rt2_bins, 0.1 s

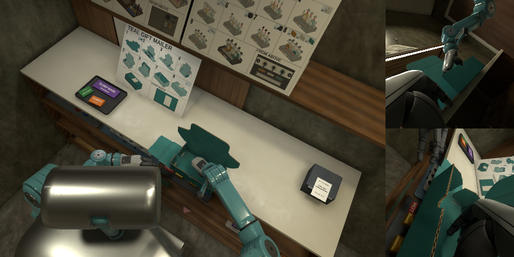R 482 -7 817, 23 -9 -97, 35 94 0, 29, tips 14 16 124, 15 76 125, 6 43 74. L 392 193 783, 47 -59 -66, -31 59 -75, 27, tips 15 -17 125, 15 -76 126, 6 -43 74. Base. Camera 17 -193 1945, 47 25 -85, 53 -84 5

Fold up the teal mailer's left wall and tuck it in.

0 128 128 128 128 128 128 177 128 128 128 128 128 128 128 128 128 131 126 123 125 126 136 182 128 128 128 128 128 128 128 128 128 128 128 128
